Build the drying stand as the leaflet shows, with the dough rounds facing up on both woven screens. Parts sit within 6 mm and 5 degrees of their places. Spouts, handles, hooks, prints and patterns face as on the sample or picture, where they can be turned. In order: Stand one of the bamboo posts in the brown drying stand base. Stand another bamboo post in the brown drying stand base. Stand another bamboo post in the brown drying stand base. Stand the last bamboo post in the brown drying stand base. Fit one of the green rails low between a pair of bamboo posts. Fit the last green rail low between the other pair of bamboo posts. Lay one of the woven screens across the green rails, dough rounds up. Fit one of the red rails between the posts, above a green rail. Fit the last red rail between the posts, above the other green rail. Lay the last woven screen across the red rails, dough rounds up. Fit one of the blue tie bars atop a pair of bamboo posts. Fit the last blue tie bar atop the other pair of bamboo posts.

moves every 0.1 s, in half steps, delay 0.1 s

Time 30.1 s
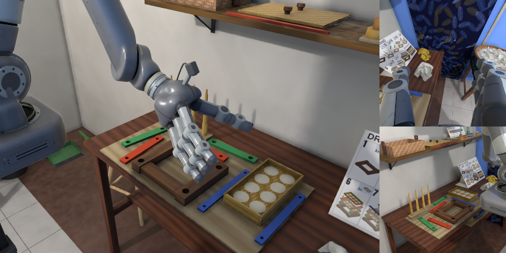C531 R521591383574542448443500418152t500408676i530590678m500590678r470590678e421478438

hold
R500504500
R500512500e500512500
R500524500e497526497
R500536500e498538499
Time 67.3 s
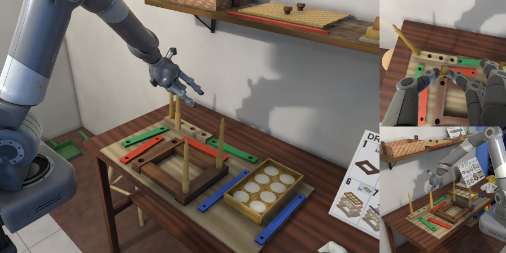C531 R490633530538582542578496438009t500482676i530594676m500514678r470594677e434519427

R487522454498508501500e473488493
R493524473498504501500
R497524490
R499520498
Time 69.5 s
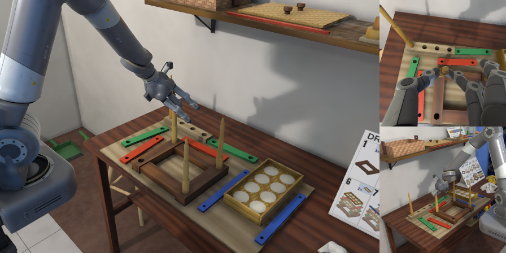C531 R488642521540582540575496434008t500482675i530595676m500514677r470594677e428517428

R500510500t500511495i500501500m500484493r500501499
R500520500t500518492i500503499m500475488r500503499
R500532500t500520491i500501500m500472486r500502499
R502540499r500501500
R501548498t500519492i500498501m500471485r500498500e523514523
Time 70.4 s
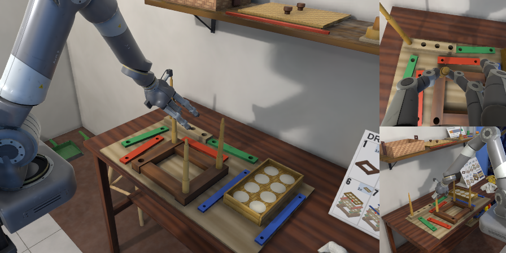C531 R488649521540582540575496434007t500483675i530595676m500514677r470595676e436521429

R502528501
hold
R502528499
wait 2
R502532499e530518502
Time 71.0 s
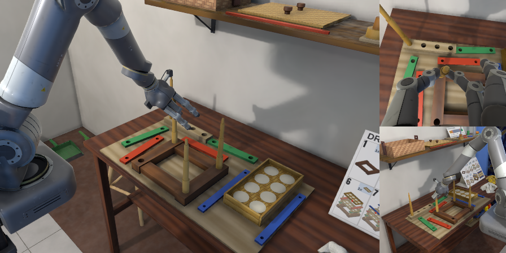C531 R488649521541582541575496433007t500484674i530595676m500514676r470595676e440522427

R502534499e542524495
Re539522498
hold
hold
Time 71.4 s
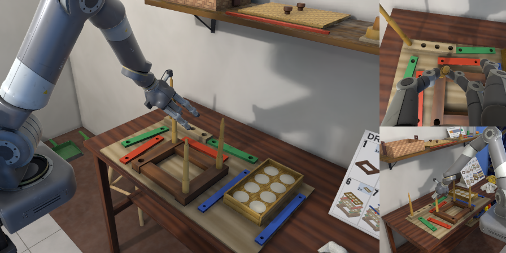C531 R488649521541582541575496433007t500484674i530595676m500514676r470595676e443524425

R500518500
R500504500t500513495m500477491
R500502500t500505498m500492497
R500500500t500499500m500501500
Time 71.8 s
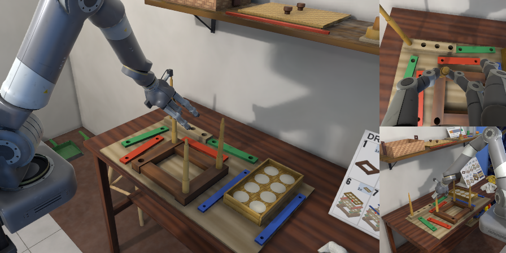C531 R488649521540582540574496433008t500483675i530595676m500514677r470595676e442523425

Rt500498500m500502500
Rt500497500m500503500
Rt500496500m500504500
Rt500490500i500514492m500510500r500513493
Rt500490501i500517491m500510501r500517491
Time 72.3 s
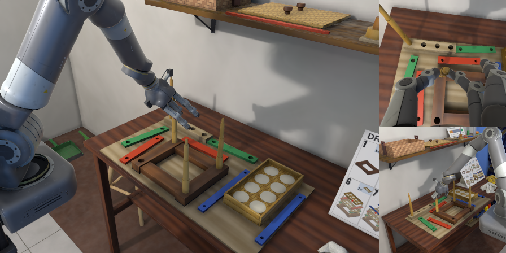C531 R488649521540583540574496433014t500480675i530595676m500518677r470595676e442523425

Ri500520488m500507501r500521488
R495496497i500516489r500514491
R479480485i500513490r500512492
R462460475499498498500r500509493
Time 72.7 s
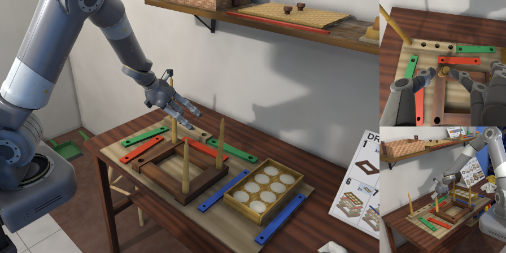C531 R487649521540583540574496433032t500471676i530615665m500527678r470615665e442523424

R452444482499494498500i500505495
R451434501498490501500t500501500m500499500r500503497
R457432526498488501500t500504499i500499500m500494498r500499500e464484473
R466434549498488501500t500501500i500502499m500499500r500501499e499498482
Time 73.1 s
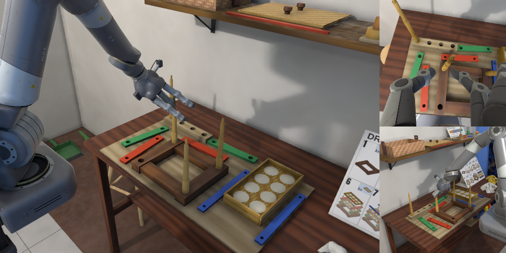C531 R478637518539582541577495436033t500471676i530623658m500527678r470624658e427515419

R480442572498486501500t500505499i500499502m500493498r500498501
R488454586500484500500t500500501i500501499m500502501r500502499
R494474593500486500500
R500496591500490500500i500501498
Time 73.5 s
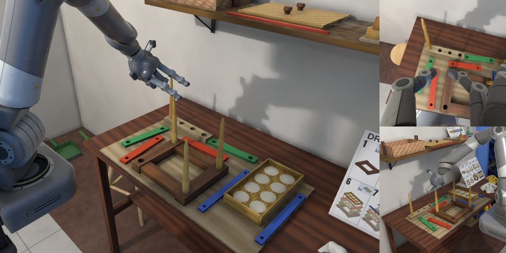C531 R472624532535583544583494445025t500474675i530624658m500522677r470623658e431517418

R508524589500492500500t500499500i500503497e563546566
R513546586i500503497e560552575
R518562580502498499500e548554578
R517570578i500503497e540556578
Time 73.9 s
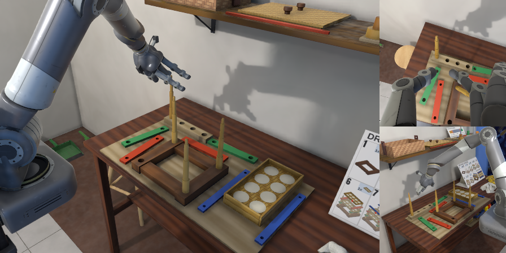C531 R474628552532583545586494450029t500472676i530620661m500525678r470625657e445527433

R518572574i500503497e533560576
R520564567i500503497e527558567
R520548551i500503497
R519530532
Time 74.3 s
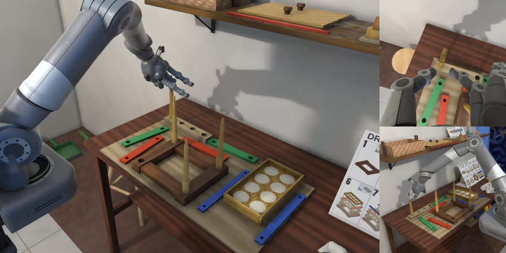C531 R478643569531583545587494450029t500472676i530617664m500525678r470625657e453540450

R512514515i500505496
R506504507
hold
Ri500505496
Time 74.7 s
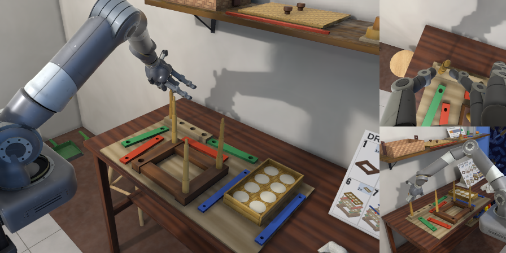C531 R480648574532583546587494450029t500472676i530618663m500525678r470625657e455545454

Ri500505496
hold
R500500500
Ri500502498
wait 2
R506508509i500502498
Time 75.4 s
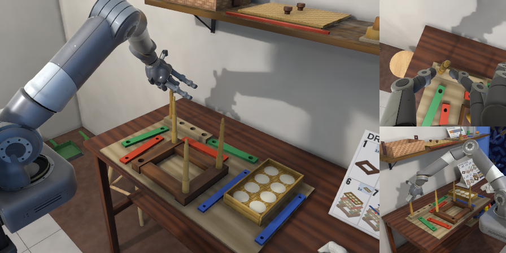C531 R480648574532583546587494450029t500472676i530623659m500525678r470625657e455545454

R512514515t500503499i500501499m500496499r500499501
R510512514t500503500i500502498m500497500r500500499
Rt500505500m500496500
Rm500497501r500501499
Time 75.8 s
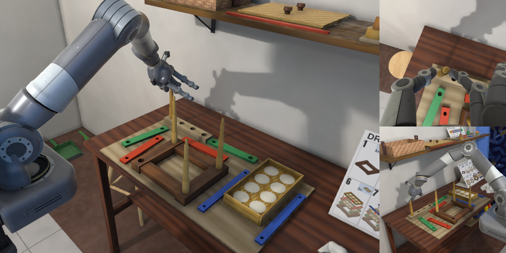C531 R482650576532583546587494450026t500474675i530622660m500523677r470624658e456548456

Rt500504500m500496500
Rt500504500m500496500
Rt500504500m500495500
Rt500504500m500496500
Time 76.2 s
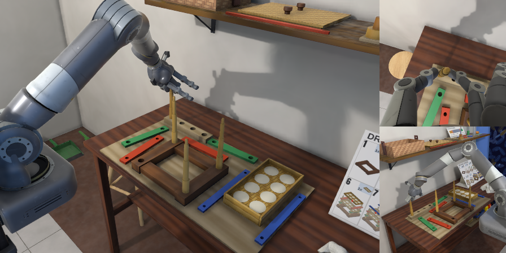C531 R482650576532583546587494450018t500478676i530622660m500519678r470622659e456548456

Rt500504500m500496500
Rt500499500m500499500
Rt500502499i500502498m500495498r500501499
Rt500504498i500497502m500491496r500496503
Rt500506498i500493505m500492497r500492506
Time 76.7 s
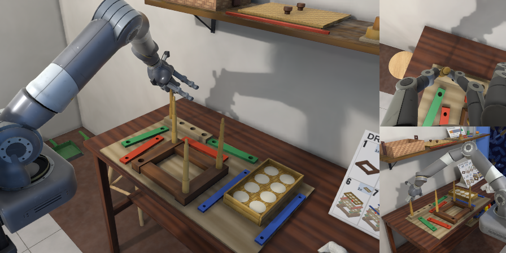C531 R482650576532583546587494450013t500480676i530622660m500517678r470623659e456547456

Ri500492506m500492497r500491507
Rt500506498i500495504r500494504
Ri500498501r500498502
hold
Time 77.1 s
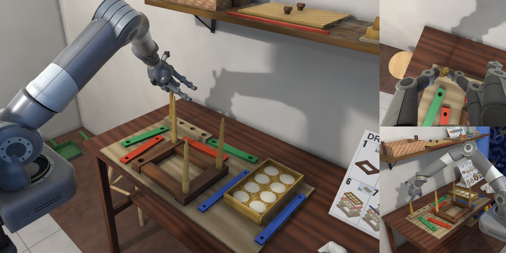C531 R482650576532583546587494450011t500481675i530609670m500515677r470609669e456548456

R500498500t500506498i500499500m500491497r500501499
R500490500i500495503
R500476500i500493504r500498501
R499458498t500507498i500493504r500496502
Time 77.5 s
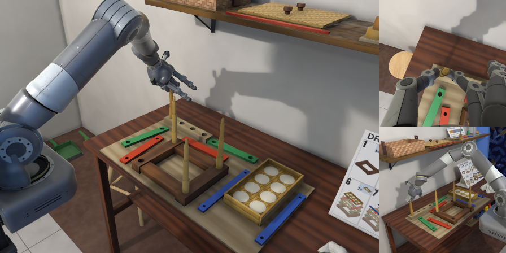C531 R482649576532583546587494450010t500481675i530608670m500515677r470608670e456547456

R499448498m500490497r500495503
R500460500t500508497i500496502m500489496r500495503
R500480500t500509497m500487495r500495502
R502494499i500497501r500497501
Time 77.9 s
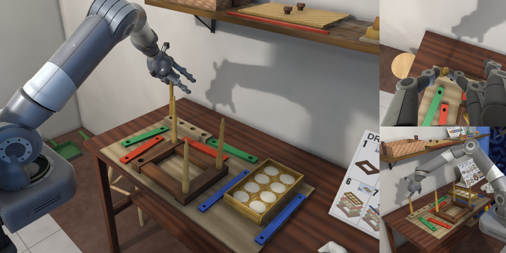C531 R482640576532583546587494450010t500482676i530601674m500515678r470603673e454544454

Rt500510496i500497501m500486494r500498501
Ri500497501r500496502
Ri500497501
R499498498
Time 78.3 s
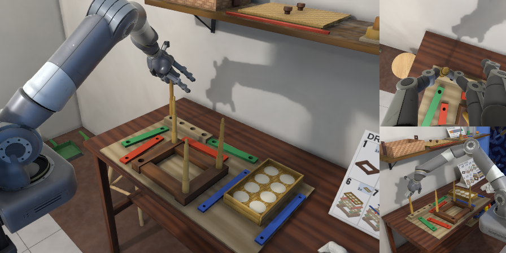C531 R482639576532583546587494450009t500482676i530597675m500515678r470600674e454543453

R497492490500498500500e505496486
R496484478500494500500e507488471
R491480453500488500500r500498500e506474447
R489478428500482500500
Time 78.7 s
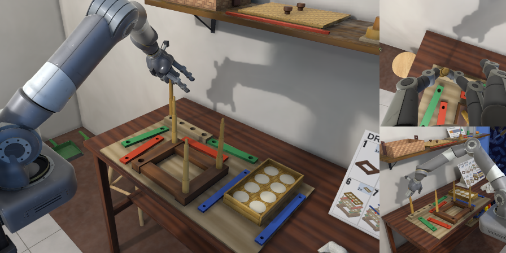C531 R482637574531583547588494452009t500482675i530595676m500515678r470596676e455542450

R485480413500478500500
R484480409501476502500e495460406
R484480409501474502500e489462406
R483480407499474502500e481464408
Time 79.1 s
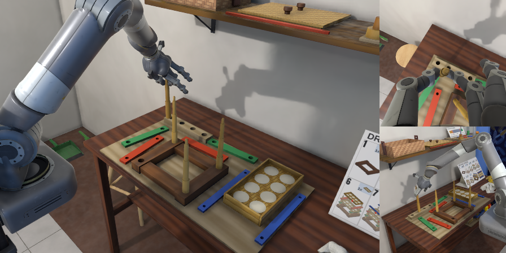C531 R478633556524582552594494466009t500482675i530595676m500515678r470594676e454533432

R482484410499474502500e482472412
R481488414499472502500e491484413
R480490418499472502500e497494412
R478492419501472502500e503504410
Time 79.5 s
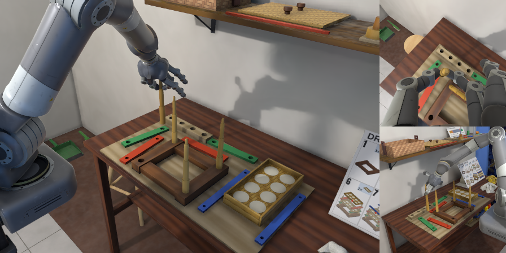C531 R474629536513583555599494486009t500482675i530595676m500515678r470594676e449526412

R476494418501472502500e506512407
R475496414499470502500
R470498406499466502500
R471506400501466502500
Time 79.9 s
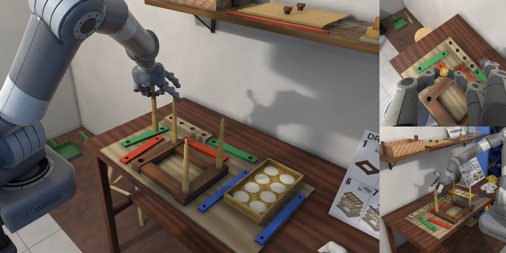C531 R468628518501583556600495507009t500482675i530595676m500515678r470594676e449528392

R470520398501470502500
R471530408499476502500
R477534423499482502500e503548427
R483536445499488502500e504540447
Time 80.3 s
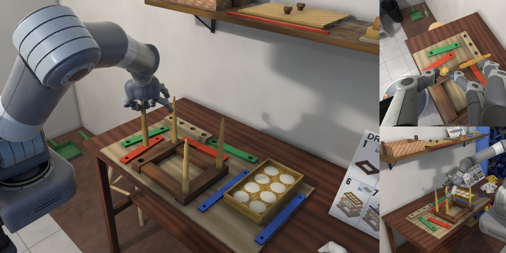C531 R461631496488582556596494528009t500482675i530595676m500515677r470594676e451539368

R492534469
R497528488498496501500
R499518496
R499508498
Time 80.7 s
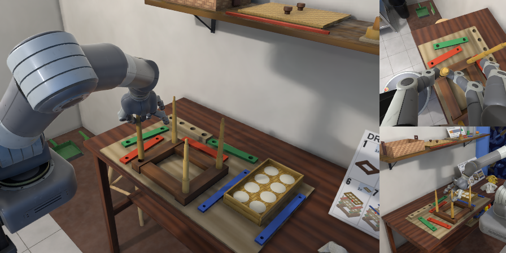C531 R458639488484582555594495534009t500482675i530595676m500515677r470594676e452545361

hold
hold
R500500500
hold
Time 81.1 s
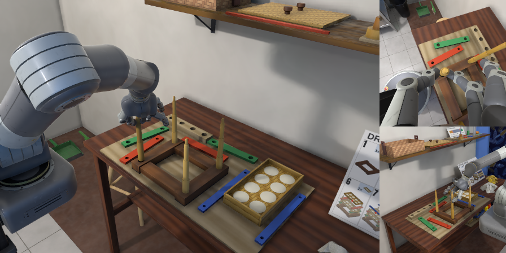C531 R458640488484583554594495534009t500482675i530595676m500515677r470594676e452545361

hold
hold
hold
R498500499
R497502497
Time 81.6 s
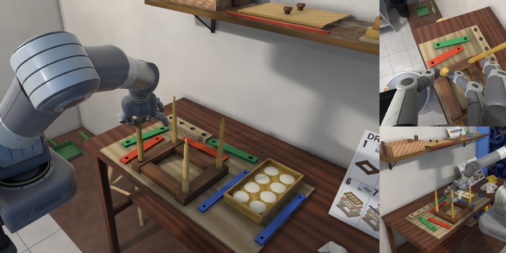C531 R458640488484583554594496534009t500482675i530595676m500515677r470594676e452545361

R497506497
R499508498
R500510500m500487495
R500512500
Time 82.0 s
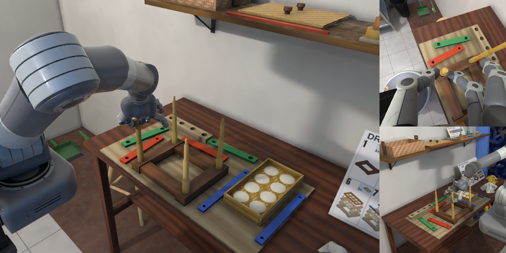C531 R458641488484583554594496534009t500482675i530595676m500515677r470594676e452545361

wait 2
R498506501
hold
R498508501t500511496i500501500m500484494r500501500
R498518501t500518492i500502499m500474488r500503499
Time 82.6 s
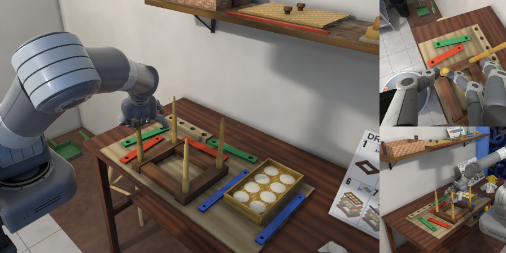C531 R458642488484582554594495534009t500482675i530595676m500515677r470594676e453545361

R499530502t500520491m500471486r500501500
R499536504i500499500
R499540502m500471486r500499501
R499538502
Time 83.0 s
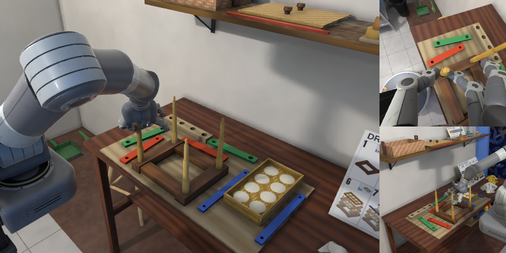C531 R458647488484582555594495534008t500483675i530596676m500514677r470596676e454545363

R499534502
R499528502m500470485r500499500
hold
R498528501
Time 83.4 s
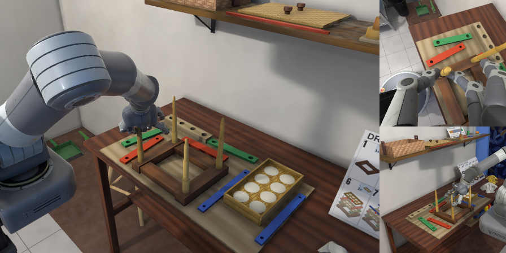C531 R458649489484582555594495534008t500484674i530595676m500515677r470595676e456545365

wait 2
R498516501
R498504499t500514495m500476490
R498502499t500505498m500492497
R498502499t500499500m500501500
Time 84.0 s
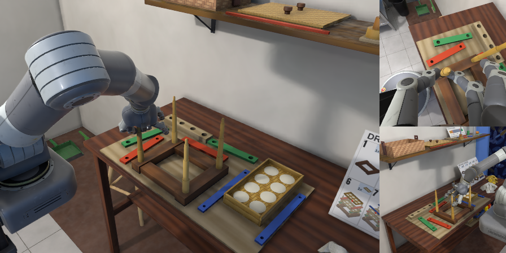C531 R458649488484582555594495534008t500484674i530595676m500515677r470595676e455545365

R498502501t500498500m500502500
Rt500497500m500503500
R500502500t500496500m500504500
Rt500489500i500514493m500510500r500514493
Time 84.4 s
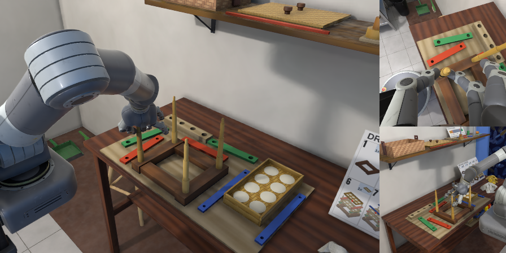C531 R458649488484583554594495534012t500482675i530595676m500517677r470595676e455545365

Rt500488501i500517491m500511501r500520489
Rt500492501i500521488m500507501r500522486
Ri500517488r500516489
Rt500497501i500509493m500502501r500509493
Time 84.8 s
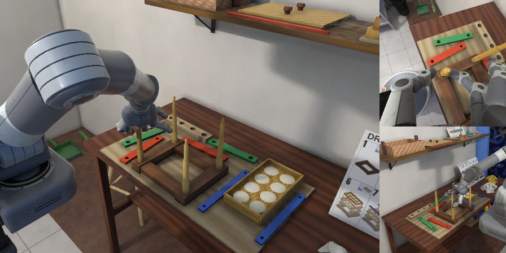C531 R458649488484583554594496534033t500471675i530611668m500528678r470612667e455545365

Rt500485505i500497501m500515504r500497502
Rt500461507i500484511m500532505r500483512
Rt500446502i500475515m500550502r500475515
Rt500451497i500477513m500549496r500476513
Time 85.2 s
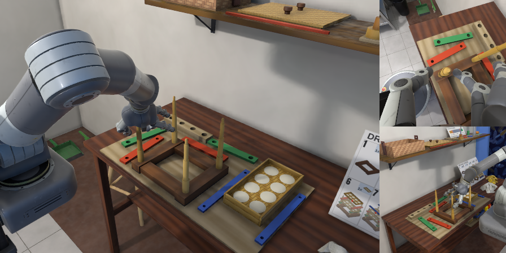C531 R458649488484583554594496534059t500458680i530614665m500541682r470615665e455545365

Rt500470494
Rt500483494i500493503
Rt500490496m500506498
hold
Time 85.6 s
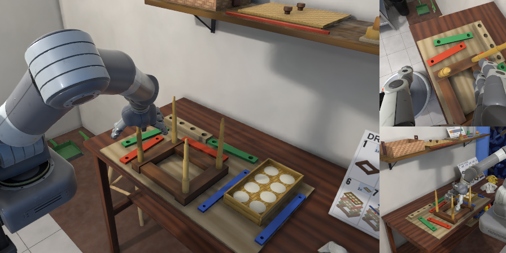C531 R458649488484583554594496534152t500413678i530592678m500588679r470592678e455545365

R503494495t500497499
R505482482500502500500
R508472483498506501500
R504468505494512502500
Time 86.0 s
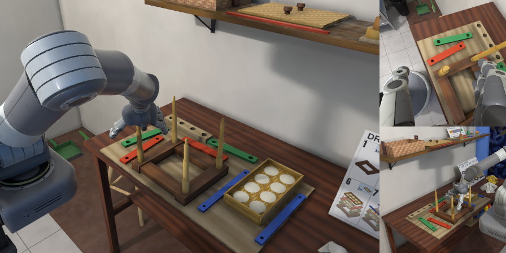C531 R458647487484583554594495534152t500407676i530591678m500591678r470591678e453545362

R501464535491518505500t500508500i500492500m500492500r500492500e485458543
R499456556487524506500t500512500i500488500m500488500r500487500e483442573
R496452568485530506500t500511500i500488500m500488500r500488500e472430595
R494458576485532504500t500509500i500489500m500489500r500489500e467432606
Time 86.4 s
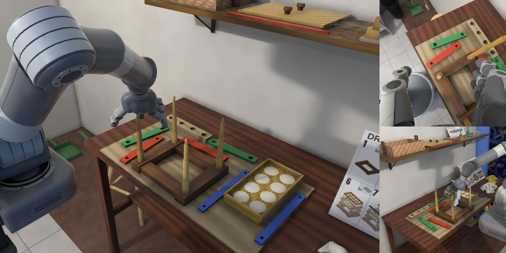C531 R459639492489586550598500521146t500414677i530583679m500583679r470583678e449535371

R494468578485532504500t500508500i500489500m500489500r500488500e467446608
R496480576487528506500t500507500i500489500m500489500r500488500e485468597
R497490571489526505500t500506499i500489500m500489500r500489500e508490585
R497500567488524503500t500506499i500489500m500489500r500488500e521504579
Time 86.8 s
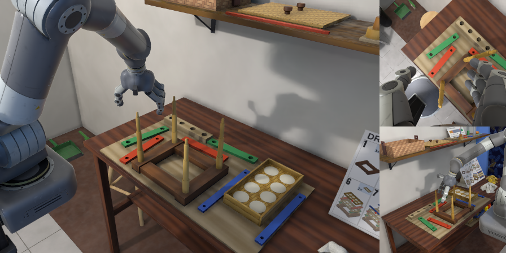C531 R458632509496591541600506497122t500424677i530570678m500570678r470569678e443524394

R496510568488522503500t500507499i500489500m500489500r500488500e527512578
R493516566490522503500t500509500i500489500m500489500r500488500e533520576
R495524566490522503500t500510500i500489500m500489500r500488500e537530577
R494532564490524503500t500510500i500488500m500488500r500488500e529530585
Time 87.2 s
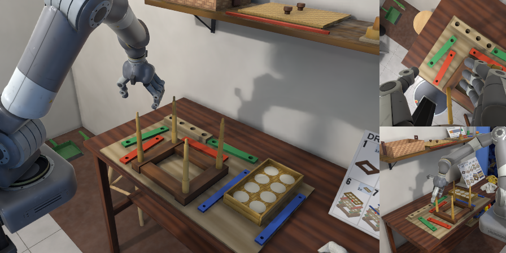C531 R457633524500594533597508478102t500431676i530557678m500557678r470555678e450527412

R494544562488526503500t500510500i500488500m500488500r500488500e514528591
R492554556486530504500t500511500i500488500m500488500r500488500e507530595
R491564544485532504500t500511500i500488500m500488500r500488500e504534592
R491572529485532504500t500510500i500488500m500488500r500488500e504536582
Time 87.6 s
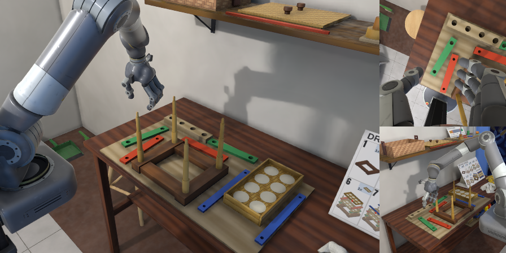C531 R456643537502597523590508458078t500442676i530543678m500543678r470541678e455534432

R492580517485532504500t500511500i500488500m500488500r500488500e505540571
R493584506485532504500t500512500i500487500m500487500r500488500e507542564
R491588498485530504500t500512500i500489500m500489500r500495500e507544558
R493588496486530504500t500512500i500494500m500494500r500495500e509548556
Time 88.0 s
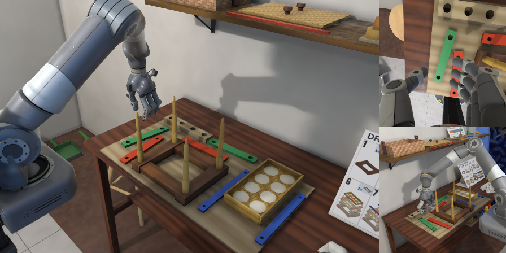C531 R455661542502600509576505436052t500454676i530529678m500529678r470528678e457543449

R495580497488526503500t500513500i500496500m500496500r500497500e508546545
R495564497494514502500t500513500e506536531
R498542499498506501500t500505500r500499500
R499518498t500505498i500497499m500497499r500496499
